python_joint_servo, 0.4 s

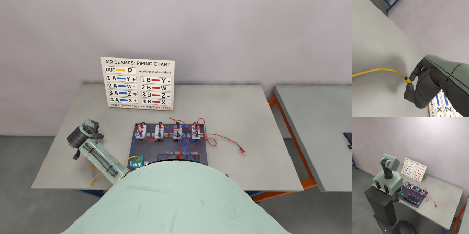R joints -51 15 94 -20 -71 -8, 515 423 37, 32 -25 -91, 62 78 0, 1, tips 23 41 129, 24 68 131, 8 54 76, -13 52 67. Torso joints 703. Base. Head 0 56. Camera 101 0 811, 56 0 -83, 0 -100 0
arm.servo_j([-0.897, 0.269, 1.642, -0.352, -1.240, -0.148])
arm.gripper.move(0.001)
arm.move_thumb(0.023, 0.041, 0.129)
arm.move_index(0.024, 0.068, 0.131)
arm.move_middle(0.008, 0.054, 0.076)
arm.move_ring(-0.013, 0.052, 0.067)
torso.move(0.703)
base.move(0.000, 0.000, 0.000)
head.move(0.001, 0.977)

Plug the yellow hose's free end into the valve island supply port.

arm.servo_j([-0.831, 0.241, 1.608, -0.321, -1.164, -0.191])
arm.gripper.move(0.000)
arm.move_thumb(0.024, 0.046, 0.127)
arm.move_index(0.025, 0.063, 0.128)
arm.move_ring(-0.013, 0.051, 0.067)
